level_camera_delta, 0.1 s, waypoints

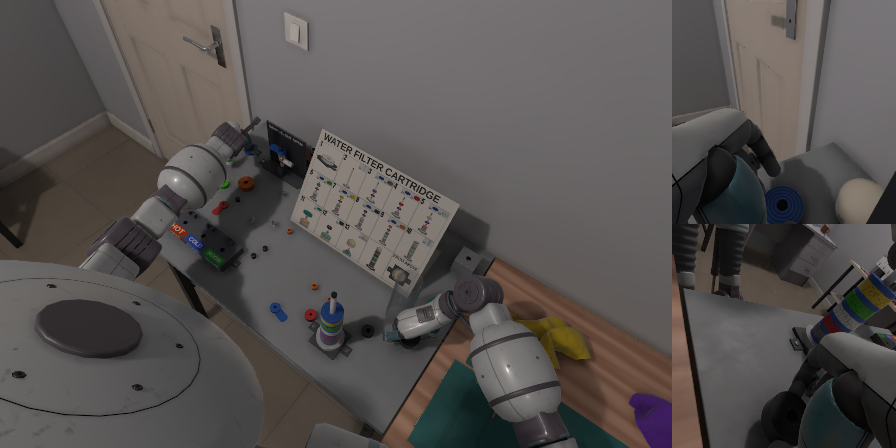R 234 1039 406, -1 100 9, -99 0 -11, 28, tips 24 24 136, 25 92 136, 9 54 84. L -250 1025 1087, 39 85 35, 66 0 -75, 34, tips 23 -21 139, 23 -95 140, 9 -55 93. Base. Camera 1063, 4 81 59, 100 -4 0

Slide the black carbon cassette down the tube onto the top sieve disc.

R481437491500499500485t500504497i500497499m500501496 L500500500500500500501t500500500i500500500m500500500 B500500500
